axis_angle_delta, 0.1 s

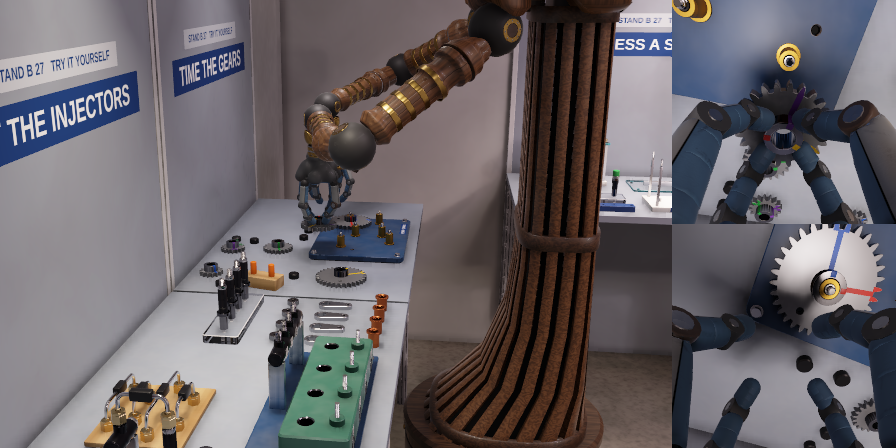R 564 -192 108, 0 -1 -100, 36 93 -1, 80, tips 0 -50 179, 49 0 179, 0 50 179, -50 0 179. L 550 55 107, 0 0 -100, -85 53 0, 31, tips 0 25 179, 25 0 178, 0 -26 178, -25 0 179. Base. Camera 163 2208 742, 15 -95 -29, -99 -15 0

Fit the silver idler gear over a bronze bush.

right position: 3.2 -0.9 0.0; rotation: 0.03 0.01 1.00 20.5; thumb: 0.0 0.0 0.0; index: 0.0 0.0 0.0; middle: 0.0 -0.1 0.0; ring: 0.0 0.0 0.0
left position: -3.1 -3.9 0.2; rotation: 0.01 0.02 1.00 2.5; gripper: 1.6; thumb: 0.0 -1.9 -1.1; index: -2.6 0.0 -1.5; middle: -0.1 2.5 -1.5; ring: 2.6 0.2 -1.5
base: 0.0 0.0 0.0
